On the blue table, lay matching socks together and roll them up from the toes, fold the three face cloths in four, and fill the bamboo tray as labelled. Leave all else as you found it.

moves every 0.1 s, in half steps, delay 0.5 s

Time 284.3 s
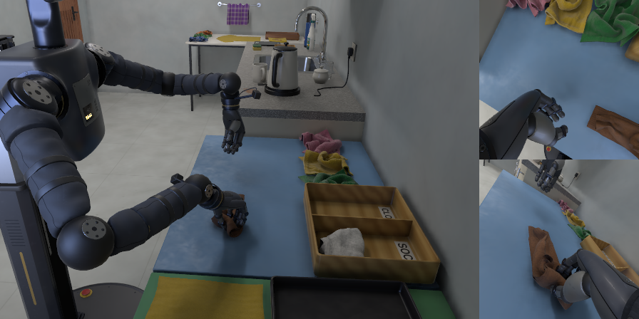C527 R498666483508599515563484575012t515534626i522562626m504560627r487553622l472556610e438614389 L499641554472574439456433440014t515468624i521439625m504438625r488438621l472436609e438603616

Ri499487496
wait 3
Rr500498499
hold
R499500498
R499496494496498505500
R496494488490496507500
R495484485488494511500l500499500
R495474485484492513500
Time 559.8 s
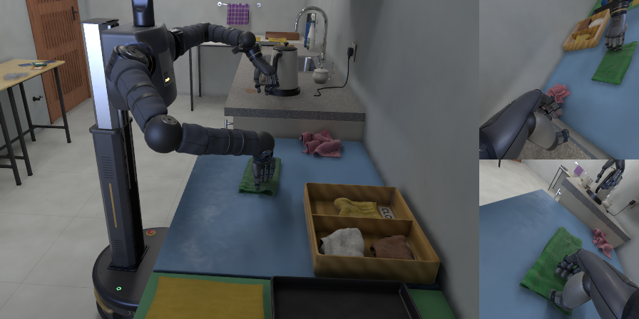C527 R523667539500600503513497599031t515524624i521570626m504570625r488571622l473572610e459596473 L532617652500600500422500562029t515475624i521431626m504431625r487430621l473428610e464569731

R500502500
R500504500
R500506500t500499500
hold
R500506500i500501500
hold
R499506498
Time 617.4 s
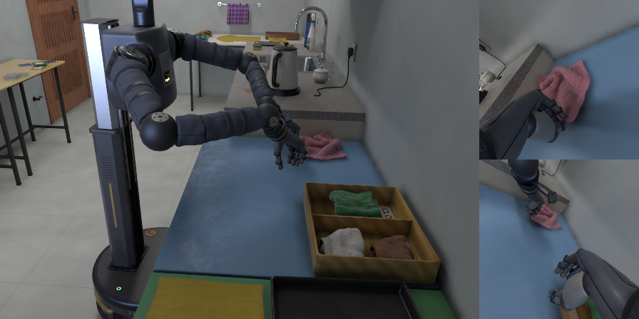C527 R544642530505600505574493567032t515523624i521570626m504570625r488571622l473573610e457593471 L557662610507600504414508449000t517458623i522442626m504446624r487449621l472447610e514592670

R500498500500494500500 L456498489501518502500
R500500500500494500500 L457498491499520503500
R500500500500494500500 L456500493498520501500
R499500503500494500500 L455500491500518500500e499496507
R501500502500492500500 L454500494501516502500e501494502
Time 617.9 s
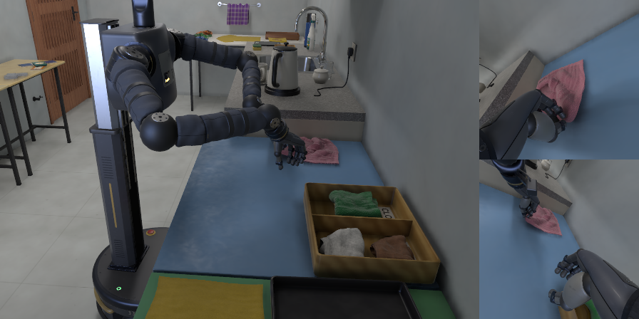C527 R544642530505600505570493571032t515523624i521570626m504570625r488571622l473573610e457593471 L543662605507600503406508467000t517458623i522442626m504446624r487449621l472447610e514592673

R501502502500490500500 L454500494499516503500
R502502504500490500500 L455500496499516503500
R504500507500490500500 L454500499500518500500
R504502507500490500500 L454500499500518500500
R504502507500492500500 L452500498501516502500e499502503
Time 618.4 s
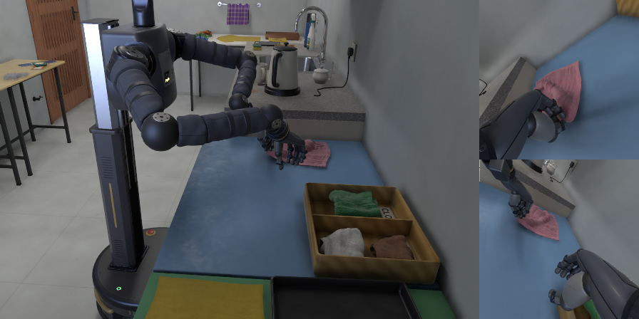C527 R544642531504600505565493575032t515523624i521570626m504570625r488571622l473573610e458594471 L531662603507600501402507484000t517458623i522442626m504446624r487449621l472447610e513591675

R504504507500492500500 L453500500501516502500e500498500
R503504505500492500500 L462500499498514501500e499498503
R503502505500494500500 L471500501499510503500
L483500502
hold
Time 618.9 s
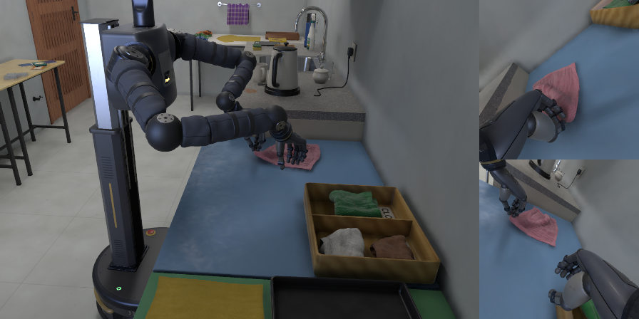C527 R545643532504600506558493581032t515523624i521570626m504570625r488571622l473573610e460595473 L518662602506600500400506500000t517458623i522442626m504446624r487449621l472447610e513593677

hold
hold
R504500512500496500500t500502500i500498500m500499500r500499500l500499500
R509502527500490500500t501506499i500496499m500498499
R516504544500486500500t500502500i500498500m500499500
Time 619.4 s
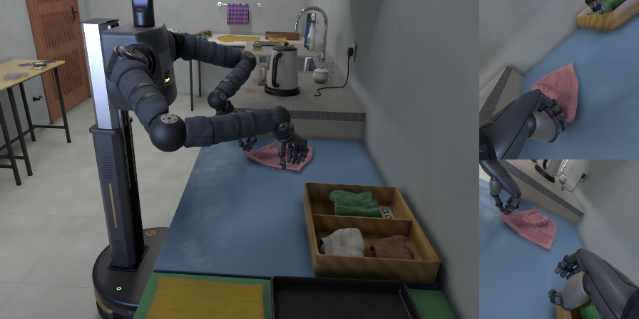C527 R545643533504600506555493583032t515523624i521570626m504570625r488571622l473573610e462595474 L513662602505600499400505506000t517458623i522442626m504446624r487449621l472447610e512593677

R518506554500484500500t500499500i500501500
R517508556500482500500
R517508554500482500500i500501500
R517510552499482498500e539504536
R517514552499482498500e538504539
R517516550502482499500e537508542
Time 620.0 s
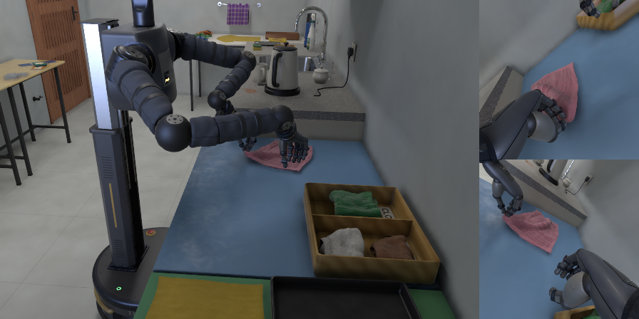C527 R548644541503600506547493588027t515526624i521568625m504569625r488570622l473572610e468597479 L513662602505600500400505506000t517458623i522442626m504446624r487449621l472447610e512593677

R517516550502482499500
R516518548500482500500
R514520549500482500500 L500498500499500498500
R515524551500482500500
R516530553500482500500
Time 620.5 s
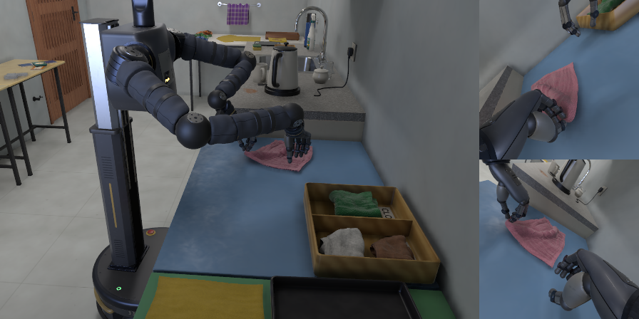C527 R553648556502600507531493595030t515524624i521569625m504569625r488570622l473572610e479599490 L513662602505600500400505506000t517458623i522442626m504446624r487449621l472447610e512592677

R516536548500482500500
R513540538499484498500
R509544522499488498500
R504546507500492500500
R501542502
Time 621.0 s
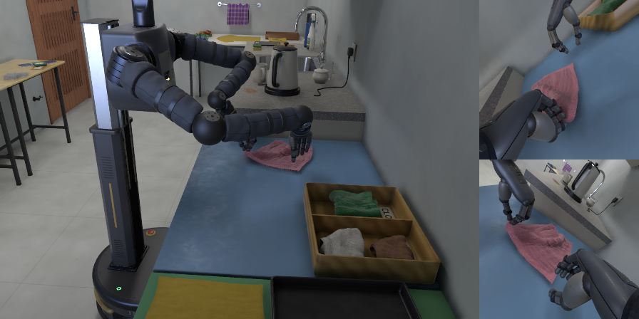C527 R557654570501600507514493599030t515524624i521569625m504569625r488570622l473572610e488603505 L513661602506600499400506506000t517458623i522442626m504446624r487449621l472447610e512593677

R500532500
R500516500
hold
R500500500
hold
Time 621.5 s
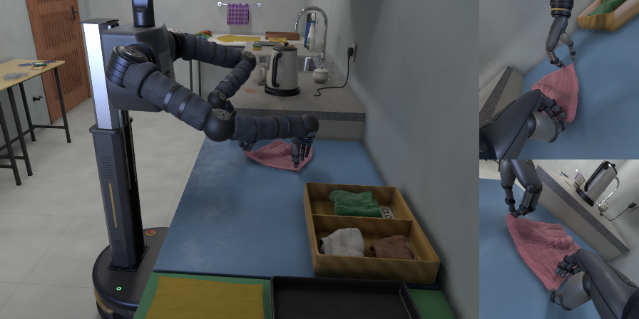C527 R559665575500600507504493600030t515524624i521569625m504569625r488570622l473572610e491607517 L513661602505600499400506506000t517458623i522442626m504446624r487449621l472447610e512593677

hold
R500502500
R500504500
R500506500
R500506500
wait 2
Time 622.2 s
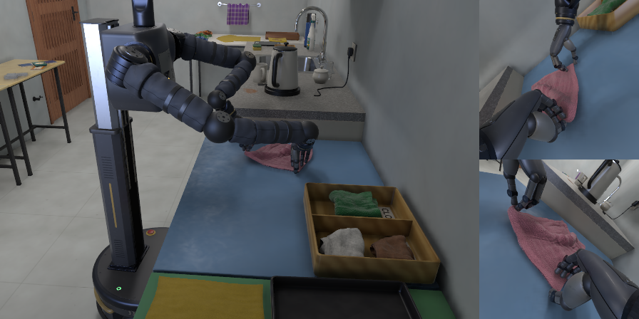C527 R559668575500600507504493600030t515524624i521569625m504569625r488570622l473572610e491608518 L513661602505600499400506506000t517458623i522442626m504446624r487449621l472447610e512593677

R499506498
Rt500500501
Rm500501500
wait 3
R498508501t499499500
hold
Rt500504499i500499500m500499500r500494500l500494500
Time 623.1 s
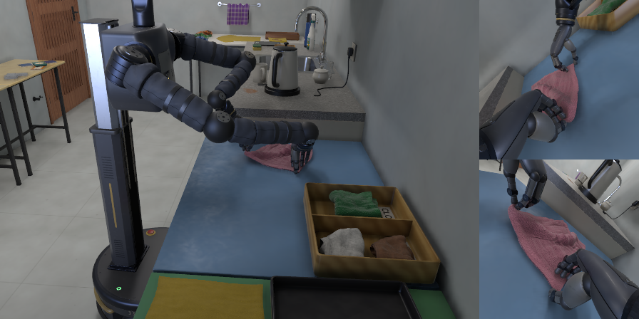C527 R559668575500600507504493600030t515524625i521569625m504570625r488570622l473572610e491608518 L513661602506600499400506506000t517458623i522442626m504446624r487449621l472447610e512593677

R499508498504500500500t501513497i500494499m500497499
Rt502521495i500490498m500495499
R499506498504500500500t502520494i500490497m500495498
R499504498504500500500t501514496i500492498m500495499r500498500l500498500
R499504498504500500500i500494498m500496499r500497500l500497500
R499504498504500500500t500506498m500497500
R499506498504500500500t500507497i499493498m500497500r500497500l500497500
R499506498504500500500
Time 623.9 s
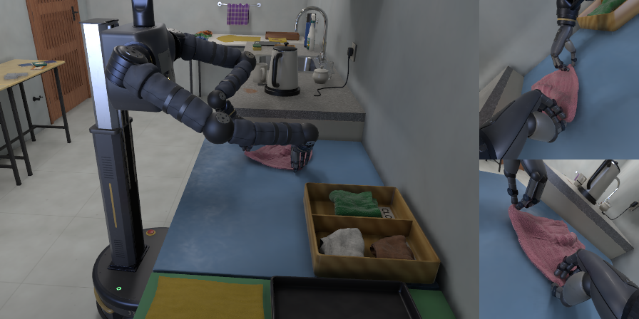C527 R559669575501600509504491599006t517542620i521561624m504565624r488564621l473567610e490609518 L513661602505600499400506506000t517458623i522442626m504446624r487449621l472447610e512593677

Rl500498500
Rt500507497i500492498m500498500r500499500
R500508500t501508497l500499500
Rm500497500r500499500l500499500
Ri500492498r500499500l500499500
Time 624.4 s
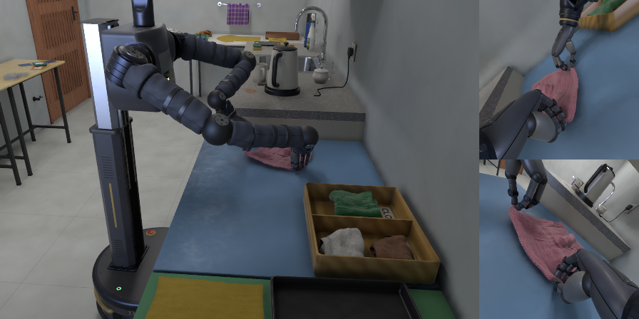C527 R559669575501599514504486599002t517544620i521561624m504561623r488560622l473563610e490610518 L513661602506600499400506506000t517458623i522442626m504446624r487449621l472447610e512593677

Rt500509497r500499500l500498500
R499508498i500491498r500499500
Rt500510496m500497499r500499500
Rr500498500
Rt500511496i499491497m500496499l500499500
R498502496498502501500 L501498502502502499500
R495490494496506502500 L502494504501504497500
R491474491494510501500i500489497r500499500l500499500 L503488505500504496500
R487456488494514501500t501512495m500496499 L503480505501506493500
R482448482494518501500r500499500 L502474504500506496500
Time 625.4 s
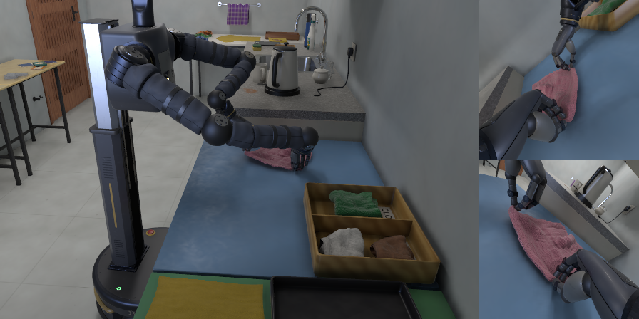C527 R559669575501599515504485599001t517544621i521560625m504559624r488557622l473559610e490610518 L513661602506600499400506506000t517458623i522442626m504446624r487449621l472447610e512593677

R478452480494522501500i499489496r500499500l500499500 L501472502500506500500
R475456477496524502500t501513495m501496499r500499500 L500472500501508502500
R471458474496524502500i499489496r500499500l500499500 L500470500502508504500e504470507
R468460472496524502500l500499500 L497466499500506504500
R464462469496524502500t501514494i500488496m500495498r500499500e469474444 L497464499500506504500
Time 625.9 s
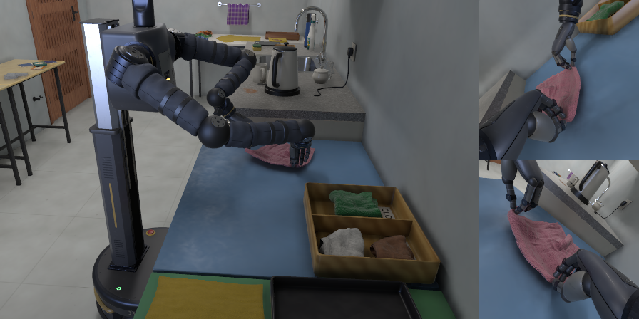C527 R556661572501600510515490598000t517544622i521559625m504558624r488556622l473558610e486608507 L514657604509600499401509510000t517458623i522442626m504446624r487449621l472447610e512590679

R464464469496524502500l500499500 L497464499500508504500
R464464469496524502500 L500464500502508504500
R463464472496524502500 L499464498502508504500
R463462472497524504500r500499500 L499466498500508504500
R464462473499524503500 L501464497499508503500e497470508
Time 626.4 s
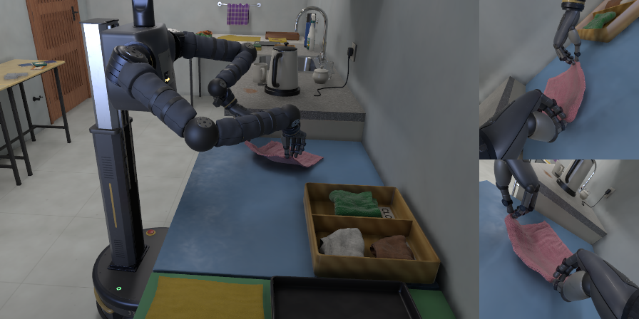C527 R548650565502600505537494593000t516544622i521559625m504559625r488554622l473556610e478602491 L513649604506600499402506517000t517458623i522442626m504447624r487449621l472447610e513583682

R464464473499522503500l500499500 L500464496501508502500e501468506
R462464474499522503500 L500464491501508502500e501472497
R462464474498522501500 L501464488501508502500
R463462476498522501500 L500464487501508502500
R461464477499522503500 L497464486501510502500
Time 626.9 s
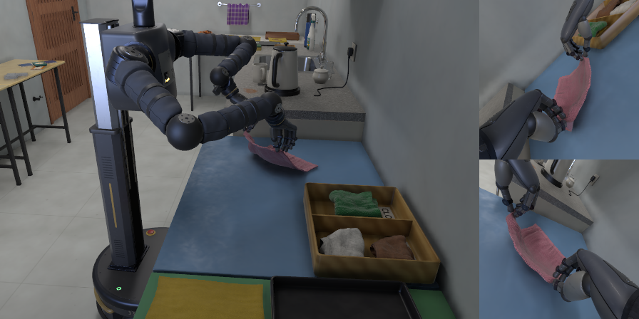C527 R537639556501600502559497580000t516544622i522559626m504558625r488553622l473556610e469596479 L513638603503600499403503525000t517458623i522442626m504447624r487449621l472447610e513576685

R460464478499520503500 L499462485501510502500
R460464478498520501500m500494498 L499462485499508503500
R461462477498522501500 L499462485499508503500
R462462479499522503500 L499462485501508502500e501470493
R463460481499520503500t502515494 L499460485500510500500e499470494
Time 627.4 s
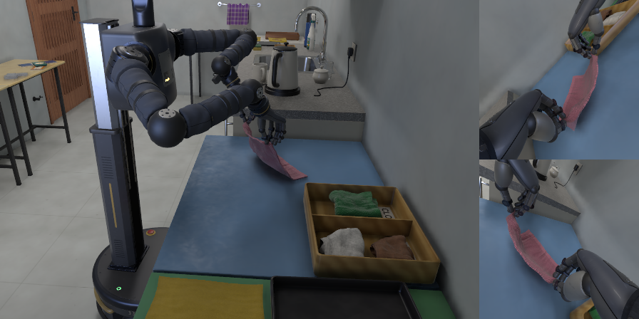C527 R528630550501600501574499568000t516544622i522559625m504559625r488553622l473555610e459591471 L513629600501600500405501532000t517458623i522442626m504447624r487449621l472447610e513569684

R463460481498520501500i498488496 L497458486500510500500e498472496
R464458482498520501500 L497458486500508500500e498472492
R463456485500520500500 L496458484500508500500
R463458485501518502500i500487495r500499500l500499500 L495458482500508500500
R463458485501518502500 L497456481500508500500
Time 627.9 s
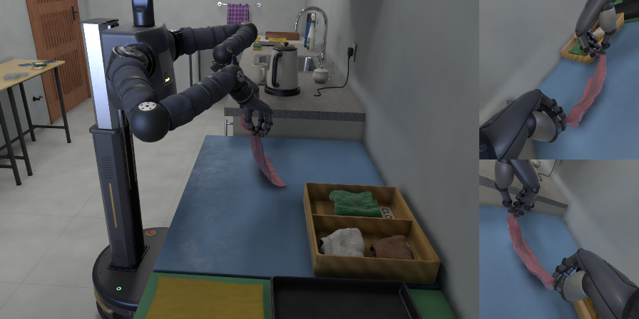C527 R516618543499600500587500550000t515544622i522559625m503558625r488553622l473555610e451585466 L513617595500600500409500541000t518458623i522442626m504447624r487449621l472447610e513562683

R469462487500518500500m501493497 L498460483500508500500
R477470489498514501500t503516493 L496470488500506500500
R486480494498508501500 L497482495500504500500
L501492497
R500498500
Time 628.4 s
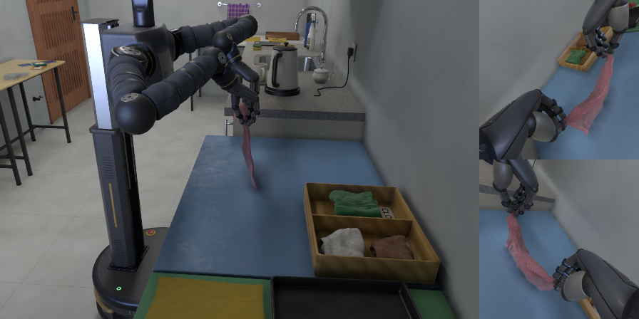C527 R507608539499600501594500535000t515544622i522558626m503559626r488552622l473554610e444578463 L512607591500600501412500547000t518458623i522442626m504447624r487449621l472447610e513554681

hold
hold
hold
hold
hold
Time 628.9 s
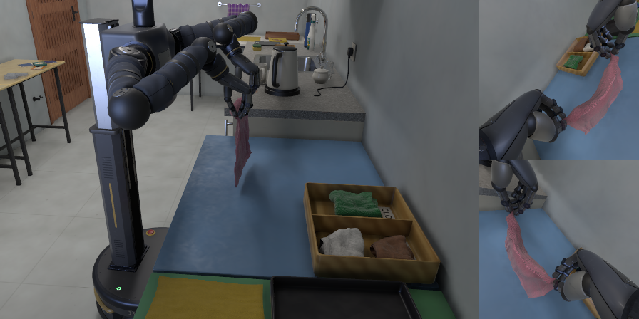C527 R504603538499600500596501528000t515544622i522558626m504559626r488552621l473554610e443576462 L511602589500600501413500550000t518458623i522442626m504447624r487449621l472447610e513552680

hold
R493506499501500502500 L495508503501500502500
R488514499499500503500 L489518505
R487522497498500505500 L488526506502502504500
R489526497498500505500 L489530505503502505500
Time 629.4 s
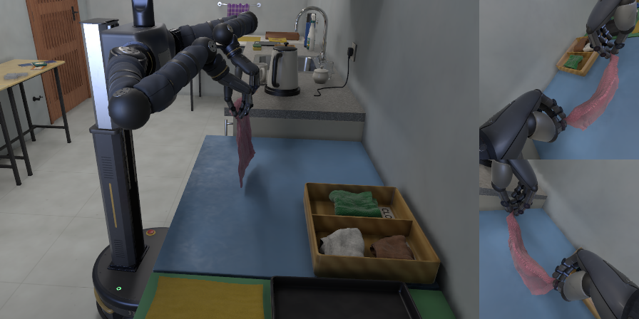C527 R504603538499600500596501528000t515544622i522558626m504559626r488552621l473554610e443576462 L511602589500600501413500550000t518458623i522442626m504447624r487449621l472447610e513552680

R491524496498500505500 L494530505502502508500
R496520497498500505500 L499526503502502508500
R505514497 L507518501
R514510497499500503500 L515510499503500501500
R525508496 L525508496e500498500
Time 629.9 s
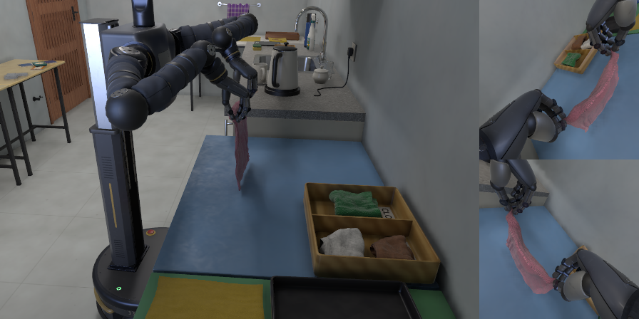C527 R501607537496600499596504528000t515543622i522558626m504559626r488552621l473554610e441577462 L509607591497600502414497550000t518458623i522442626m504447624r487449621l472447610e513555680

R534508496 L533508494501500502500
R539508493501500502500e522502509 L539506493
R539506493e519500506 L539506493
R536508495 L536508495
R531512495 L529512496
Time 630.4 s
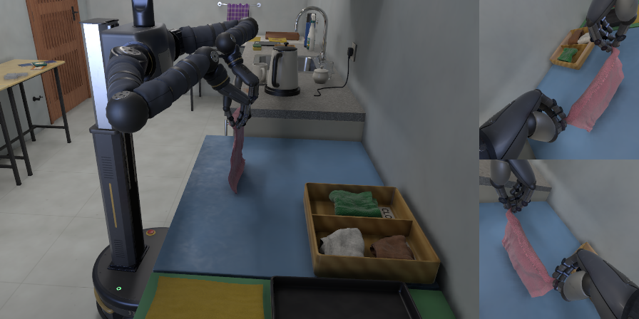C527 R504612536493600498596508528000t515543623i522558626m504559626r488552621l473554610e442579462 L513612590494600504414492551000t518458623i522442626m504447624r487449621l472447610e514558680

R528514497499500498500 L528514497
R527516495 L528516497499500498500
R527518495 L527518495
R525518496501500497500 L525518496
R519516497 L521516496499500498500
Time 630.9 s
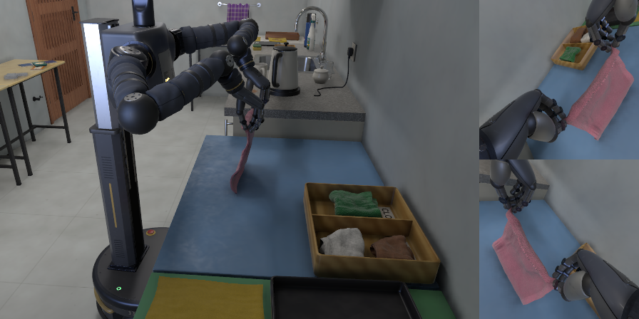C527 R514614534492600498596508528000t515543623i522558626m504558625r488552621l473554610e448580464 L522615589493600504414492551000t518458623i522442626m504447624r487449621l472447610e514560681

R514512497 L514512497
L506506499
hold
R498500501
hold
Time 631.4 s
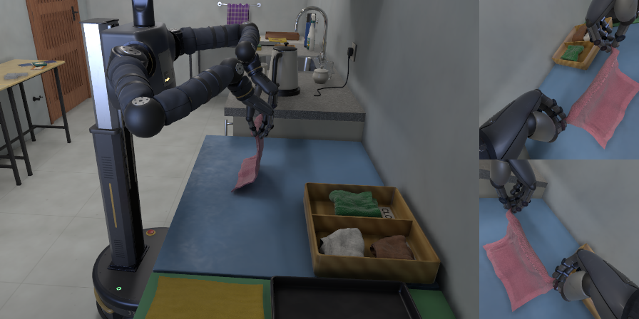C527 R520619533493600498596507529000t515543623i522558626m504558626r488552621l473554610e450583465 L529619588494600504414493551000t518458623i522442626m504447624r487449621l472447610e514563680

hold
R506506499 L504504500
R513512498499500498500 L511510499499500498500
R519520497501500497500 L520518499
R525526496501500497500 L523524497498500496500
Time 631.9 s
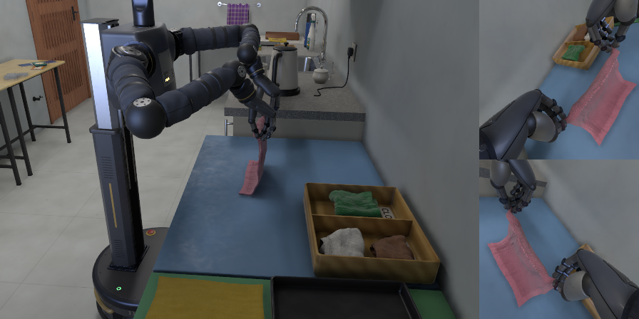C527 R521619533493600498596507528000t515543623i522558626m504558626r488552621l473554610e450583466 L530620588494600503414493551000t518458623i522442626m504447624r487449621l472447610e514564680

R527528495500500496500 L525526496
R527528495500502496500 L526526498498500496500
R525528496 L526528498498500496500
R528530497503500496500 L526530498498500496500e502512495
R528530497502500495500 L528530497498500496500
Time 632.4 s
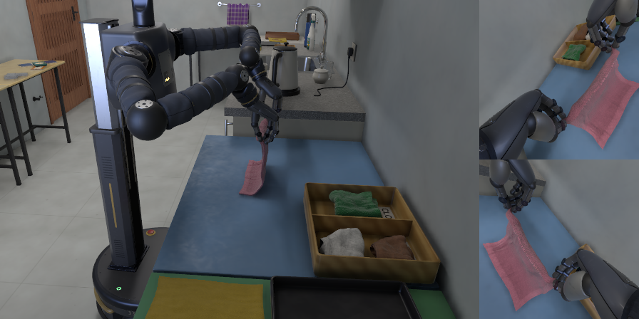C527 R526624533495600499596505529000t515543623i522558626m504559626r488552621l473554610e451585466 L534625587496600503414495551000t518458623i522442626m504447624r487449621l472447610e515566680

R525530496 L526530498496500497500
R517532498501500497500 L517532498496500497500
R508534498501500497500e498506501 L507532501
R496534500 L496534502
R487534502 L487536502
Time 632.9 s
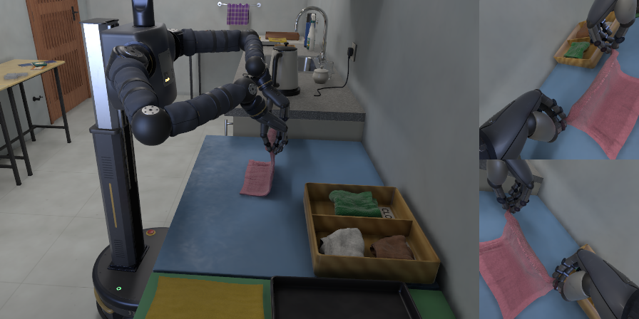C527 R533632532498600500596502528000t515543622i522558626m504559626r488552621l473554610e453589468 L541632586498600501414498551000t518458623i522442626m504447624r487449621l472447610e515571679

R481536503 L481536503
R481534503 L480534506
R478532505 L479532506
R474528506 L476528506e498510501
R471526506 L471528506e497512504
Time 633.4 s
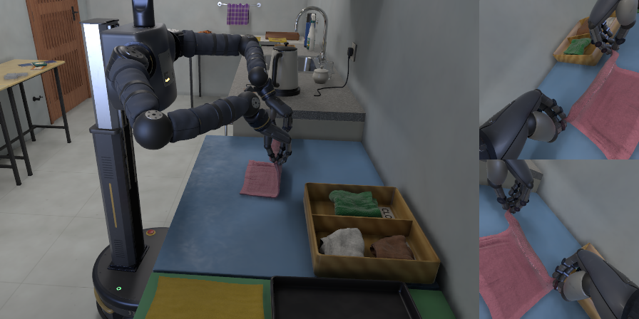C527 R534642532500600500596500528000t515543622i522558626m504559626r488552621l473554610e453592468 L542642586500600500414500551000t518458623i522442626m504447624r487449621l472447610e515577679

R471526504 L469526505
R471526504 L469526505
R470528507 L471526506
R471528506 L471528506
R471526504 L471528506
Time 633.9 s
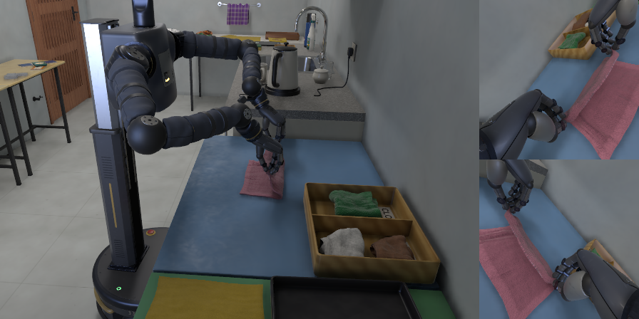C527 R527650533500600500596500528000t515543622i522558626m504559626r488552621l473554610e449595468 L535650588500600500414500551000t518458623i522442626m504447624r487449621l472447610e514582680

R472526503 L472526503
R473528505 L472528503
R473530505 L475530504e496518497
R477530503 L478530505e496516497
R483524502 L481524503
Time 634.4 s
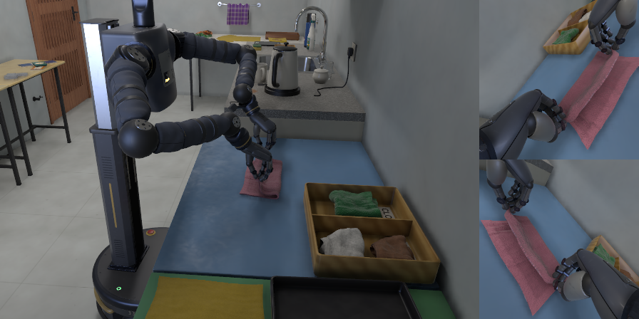C527 R519658534500600500596500528000t515543622i522558626m504559626r488552621l473554610e444597467 L527658589500600500414500551000t518458623i522442626m504447624r487449621l472447610e513588680

R487518502 L487518502
R494510501 L494510501
hold
hold
hold
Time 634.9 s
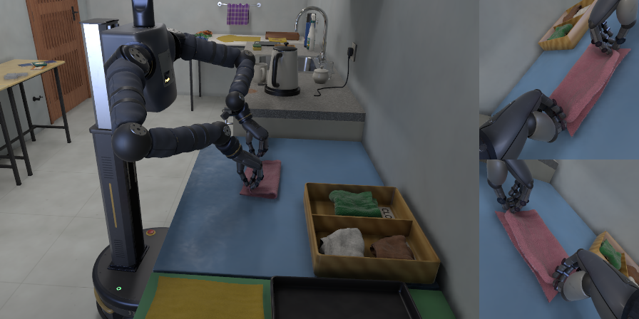C527 R514665535500600500596500528000t515543622i522558626m504559626r488552621l473554610e440599466 L521665590500600500414500551000t518458623i522442626m504447624r487449621l472447610e511593680

Rt502514494i498489496m500494497r500501500l500501500 L498500501t500486494i498513495m501502499
R497500499t501505498i498494498m500497499r500504500l500504500 L497500504t499494498i499507497m500499500r500496500l500496500
R496500500t501495501i499499499m500500499r500506500l500505500 L497500504t498504501i499501499m500495501r500492500l499493500
R495498498t501489502i500503500m500502500r500508500l500505499 L496498502t498509501i499498499m500493501r500491500l500492500
Rt501488502i500504500m500504500r500507500l500506500 L496498502t497512502i499497500m500492501r500492500l500494500
R497498499t500491501l500506500 Li500496500m500495500l501495500
R496498500t500495500i500504500m500504500r500504500l500506500 L497500504t499506500i500496500m500496500r500495500l501494500
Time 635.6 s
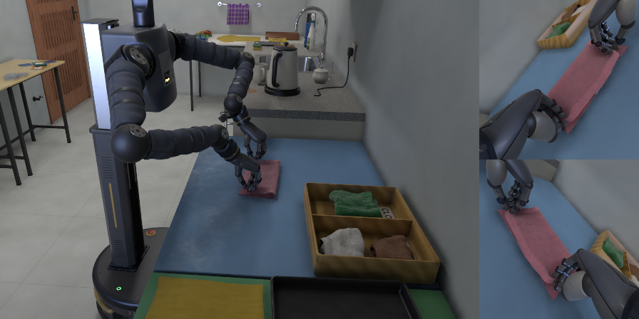C527 R513666535500600500596500528000t514543623i521558626m504558625r488553621l473555610e439599466 L520666590500600500414500551000t517458623i522442626m504446624r487449621l472447610e511594680

R496498500t500497500i500503500r500504500l500505500 L496498502t500503500i500496500m500497500r500496500l500495500
R496500500t500497500i500504500m500504500r500504500l500505500 L496498502t501503500i500496500m500496500r500496500l500495500
R497500499r500503500 L496498502r500497500
R497500499
Lt500501500
